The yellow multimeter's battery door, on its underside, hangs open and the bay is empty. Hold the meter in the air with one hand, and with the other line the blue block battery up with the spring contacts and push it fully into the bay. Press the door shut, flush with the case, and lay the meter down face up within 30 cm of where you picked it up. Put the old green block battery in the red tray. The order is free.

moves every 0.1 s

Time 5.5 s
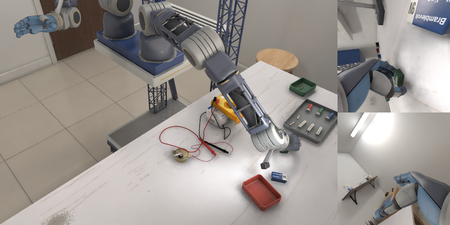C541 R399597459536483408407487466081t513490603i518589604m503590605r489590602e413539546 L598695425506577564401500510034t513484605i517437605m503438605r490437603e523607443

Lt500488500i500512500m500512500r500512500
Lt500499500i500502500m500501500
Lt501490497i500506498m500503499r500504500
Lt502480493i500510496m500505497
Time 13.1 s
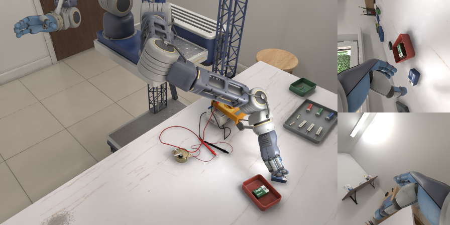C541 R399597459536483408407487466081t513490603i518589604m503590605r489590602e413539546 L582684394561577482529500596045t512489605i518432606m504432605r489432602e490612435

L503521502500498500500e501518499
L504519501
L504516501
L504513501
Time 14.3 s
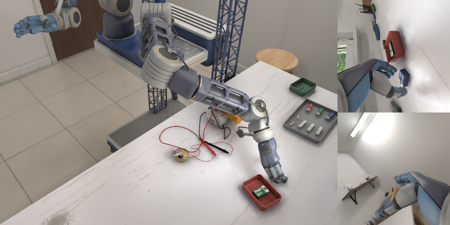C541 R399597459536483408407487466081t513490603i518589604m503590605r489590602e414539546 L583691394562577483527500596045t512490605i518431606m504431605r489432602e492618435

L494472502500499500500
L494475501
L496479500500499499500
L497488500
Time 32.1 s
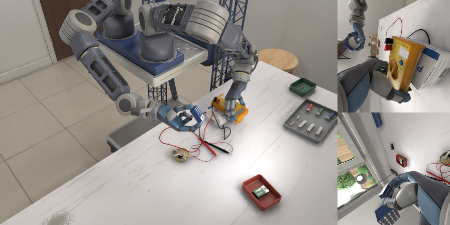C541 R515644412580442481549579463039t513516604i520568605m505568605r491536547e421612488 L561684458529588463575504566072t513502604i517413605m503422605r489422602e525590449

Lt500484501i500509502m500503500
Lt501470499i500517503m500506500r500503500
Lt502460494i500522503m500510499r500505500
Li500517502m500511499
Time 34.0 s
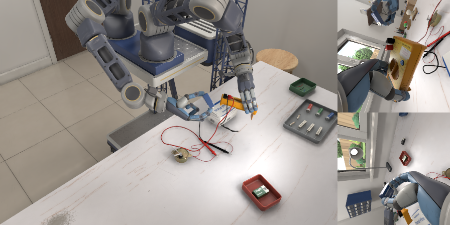C541 R524641423591467524541571443039t513516604i520568605m505568605r491536547e430601488 L567668448527584453520543588066t512499604i518418606m503422605r489422602e528576458

R505499511486491510500 L498498493490486521500e509499506
R505500511486491510500 L494499493491488522500
R504501510487491510500 L491501493492490524500
R503501509487491510500 L489502493492492525500
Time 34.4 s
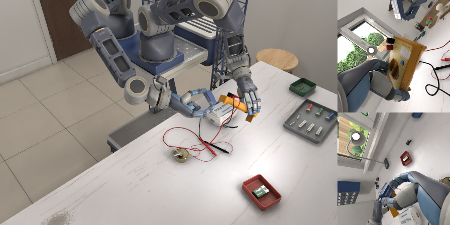C541 R526642427591485539539566435039t513516604i520568605m505568605r491536547e434596488 L565668444512584446491555583066t512499604i518418606m503422605r489422602e532575461

R501502508487491510500 L487502493493494526500
R501502508487491511500 L485502494494496527500
R500502506487491511500 L483502494495497527500
R499502505487491511500 L482503494495499527500
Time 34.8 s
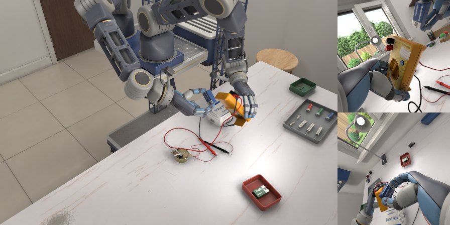C541 R526644430584510553538558428039t513516604i520568605m505568605r491536547e439592489 L557669440481576438460552576066t512499604i518418606m503422605r489422602e536576464

R497503504487491511500 L481503495496500528500
R497502504487491511500 L480502496497501528500
R496502502487492511500 L479501496498501527500i499514502r501507500e505507500
R496502501487492511500 L479501497499502527500
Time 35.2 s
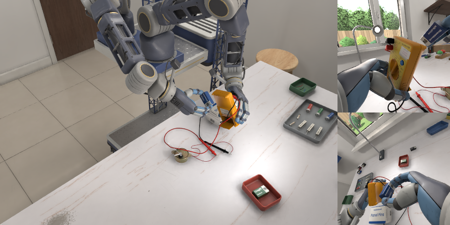C541 R525646432575531559539551423039t513516604i520568605m505568605r491536547e444588491 L549670438456562436445537574066t512499604i518418606m503422605r489422602e540578465

R494502499487492511500 L479501497499503528500
R494501498487492511500 L480500498500503528500
R493500497487492511500 L480499499501504527500
R492499496487492512500 L480498500501505527500
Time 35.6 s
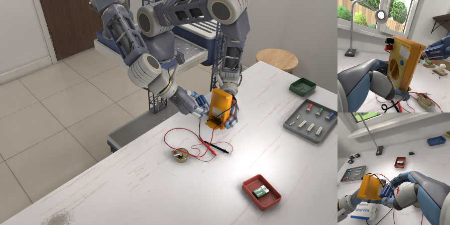C541 R521648430559556558541542419039t513516604i520568605m505568605r491536547e448584492 L538670437430536439437509577066t512499604i517418606m503422605r490422602e543582465

R491499495487492512500 L480498500502505527500
R491498494487492511500 L481497500502505525500
R492497494488493510500 L483497501502505523500
R493498495489494510500 L486497501502505520500
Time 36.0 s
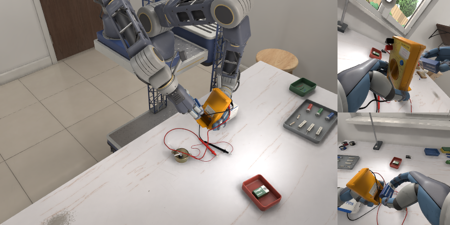C541 R517649427541575552544534417039t513516604i520568605m505568605r491536547e452581494 L530669437417509445445484582066t512499604i517418606m503422605r490422602e545585466

R494500496490495509500 L488497501502504517500
R497505500493496506500 L491497501502503512500
R501511505496498503500 L495498501501502506500
R504511508 L498498501500501502500
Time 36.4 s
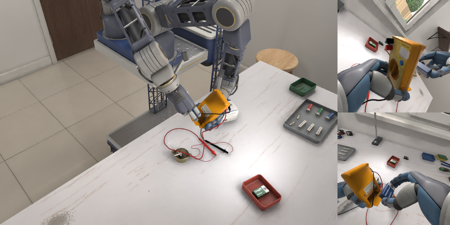C541 R515651426531583546546530416039t513516604i520568605m505568605r491536547e454579495 L526668437414496449452472583066t512499604i517418606m503422605r490422602e546587465

R503506506
R502502503
hold
hold
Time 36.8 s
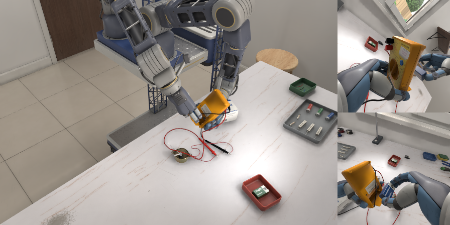C541 R516654427531583546545529416039t513516604i520568605m505568605r491536547e454579495 L526667437414495450453472584066t512499604i517418606m503422605r490422602e546587465

hold
L505500501499498493500
L511501501498496486500
L515501502498495480500
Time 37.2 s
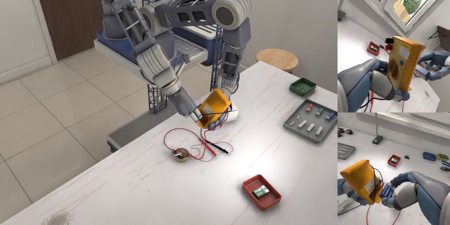C541 R516654427531583546545529416039t513516604i520568605m505568605r491536547e454579495 L529668437416505447447480582066t512499604i517418606m503422605r490423602e546586466

L516501502497495477500e494492498
L518500502497495475500
L519500502498495475500
L519499503498495475500
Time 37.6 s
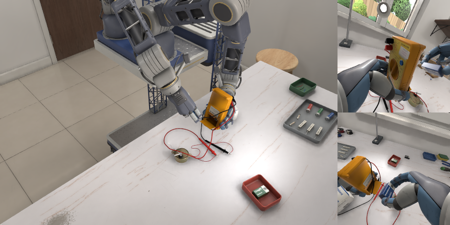C541 R516654427531583546545529416039t513516604i520568605m505568605r491536547e454579495 L537670437427532440438504578066t512499604i517418606m503422605r490423602e544583466

L519499503498496475500i500513502m501511500r500507501
L520498503499496474500
L520498504500497474500
L519497505501498474500r500506500
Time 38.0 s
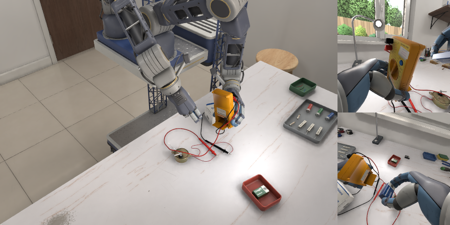C541 R516654427531583546545529416039t513516604i520568605m505568605r491536547e454579495 L546670437447556436441529575066t512499604i517418606m503422605r489422603e541579465

L519497506501498474500
L519496506502498474500
L519496507502499475500e490496495
L518495507503500475500e490496495
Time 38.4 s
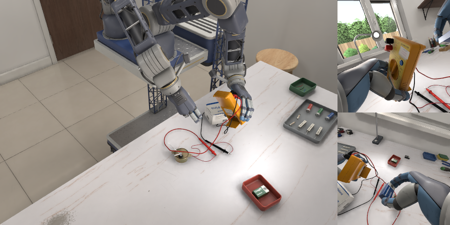C541 R516654427531583546545529416039t513516604i520568605m505568605r491536547e454579495 L555670440472573437454548575066t512499604i517418606m503422605r489422602e538577464

L517495508504501475500e491496496
L517494508504502475500
L515495508505504476500
L513496508505504478500
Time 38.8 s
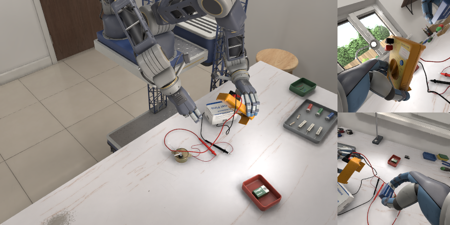C541 R516654427531583546545529416039t513516604i520568605m505568605r491536547e454579495 L562668442499582442477556580066t512499604i517418606m503422605r489422602e534575463

L510497507505504481500
L507497507504504484500
L505497505504504488500
L504498504502503493500
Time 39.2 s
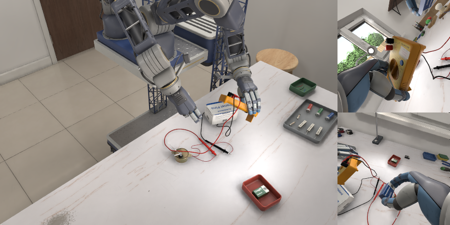C541 R516654427531583546545529416039t513516604i520568605m505568605r491536547e454579495 L566668444513584446492555583066t512499604i517418606m503422605r489422602e532575461

L502498502501501497500
hold
L500499501500500500500
hold
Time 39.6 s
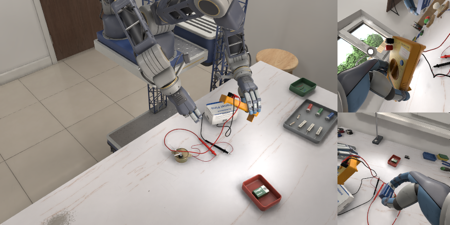C541 R516654427531583546545529416039t513516604i520568605m505568605r491536547e454579495 L566668445515584447495554584066t512499604i517418606m503422605r489422602e531575461

Li501512502
L500499501501500501500
L501499500507499502500
L503499498513497503500
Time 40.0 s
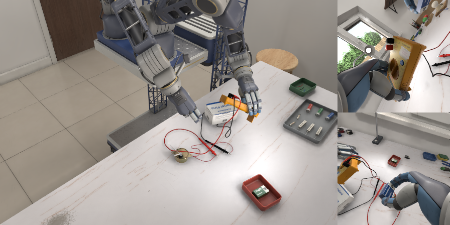C541 R516654427531583546545529416039t513516604i520568605m505568605r491536547e454579495 L566668445514586451494550586066t512499604i518418606m504422605r489422602e530573461

L505499497519495505500
L505499498523494507500e466480496
L505499499524494508500e467483497
L504499500524494509500
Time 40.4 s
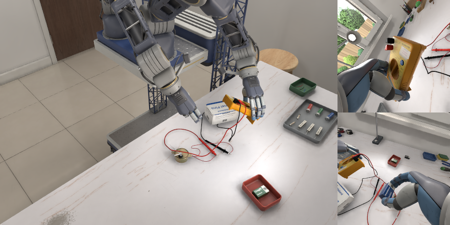C541 R516654427531583546545529416039t513516604i520568605m505568605r491536547e454579495 L568669444507599485483516597066t512499604i518418606m504422605r489422602e517565460

L502499502524494510500
L501498504523494511500
L499498506522493513500
L497497509520492515500e493506492
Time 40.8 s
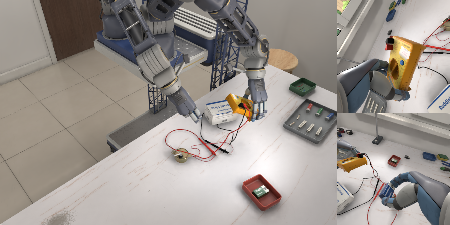C541 R516654427531583546545529416039t513516604i520568605m505568605r491536547e454579495 L568669447490598518474480594066t512499604i518418606m504422605r489422602e510562460

L492497513518491517500
L489498517515491520500
L485497519511490522500
L482497521507489523500
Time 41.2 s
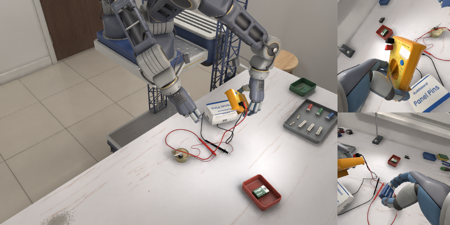C541 R516654427531583546545529416039t513516604i520568605m505568605r491536547e454579495 L561668454459585534472453584066t513499604i518418606m504422605r489422602e511567456

L478497522502488524500
L476498521497487524500
L475498518494487522500
L475498515491487521500
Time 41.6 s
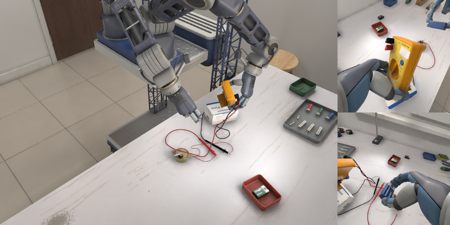C541 R516654427531583546545529416039t513516604i520568605m505568605r491536547e454579495 L550667461428567521474447581066t513499604i518418606m504422605r489422602e521568459

L475498512489486520500
L475499508487486519500
L476499503486486518500i499512502m500511499
L477500498486486518500
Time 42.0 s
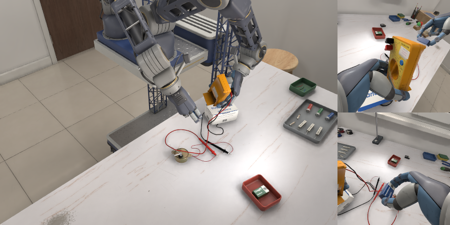C541 R516654427531583546545529416039t513516604i520568605m505568605r491536547e454579495 L540666463412548497471454584066t513499604i518417606m504422605r489422602e532570464

L478500492485486517500
L479501486485485516500
L481502479485485516500
L483503473485486515500
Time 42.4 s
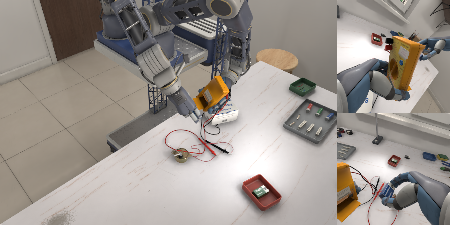C541 R516654427531583546545529416039t513516604i520568605m505568605r491536547e454579495 L530666454407518467462465586066t513499604i517417606m503422605r489422602e541577466

L486503468487487513500e516520503
L489503466489489511500e513516503
L493503469491491509500
L496504474494493507500
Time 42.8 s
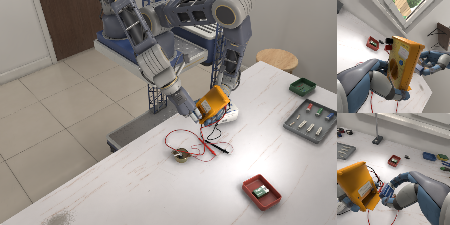C541 R516654427531583546545529416039t513516604i520568605m505568605r491536547e454579495 L526667440412498452454471584066t513499604i517417606m503422605r489422602e546585466

L498502485497496504500
L499500494
hold
hold
hold
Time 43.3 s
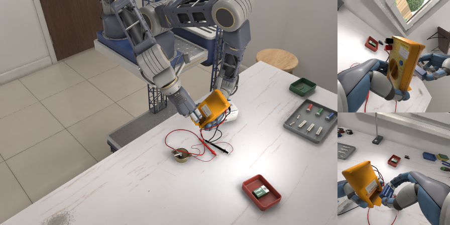C541 R516654427531583546545529416039t513516604i520568605m505568605r491536547e454579495 L526668437414495450453471584066t513499604i517417606m503422605r489422602e546587465

R498506504496503499500
R497512507493506498500
R501513509494504499500
R506511510
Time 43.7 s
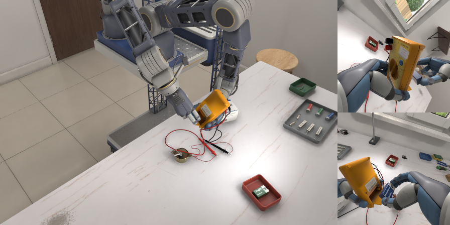C541 R516658429534586538541523412039t513516604i520568605m505568605r491536547e452576497 L526668437414495450453471584066t513499604i517417606m503422605r489422602e546587465

R506510508
R503509506
R500509504
R500508504
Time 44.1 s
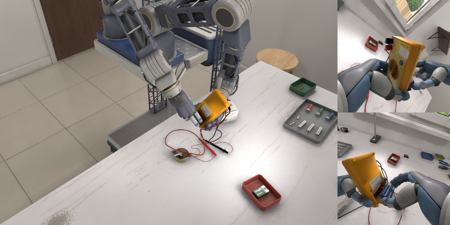C541 R517662431534586538542522412039t513516604i520568605m505568605r491536547e452577496 L526668437414495450453471584066t513499604i517417606m503422605r489422602e546587465

R501505504m499481494r500501500
R504502505
R505501505
R505500504
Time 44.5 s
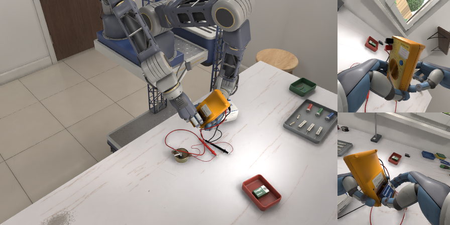C541 R519664433534586538542522412039t513516604i520568605m505568605r491536547e453578496 L526668437414495450453471584066t513499604i517417606m503422605r489422602e546587465

R503499503
hold
R501499502
hold
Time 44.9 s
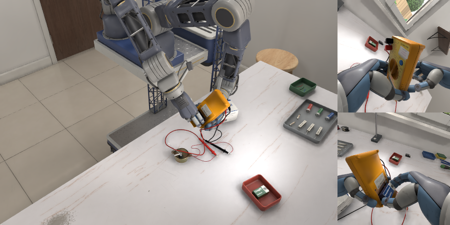C541 R519664433534586538541522412039t513516604i520568605m505568605r491537547e453577496 L526668437414495450453471584066t513499604i517417606m503422605r489422602e546587465

hold
hold
R500498502
R501498503500500499500
R502499504501500498500
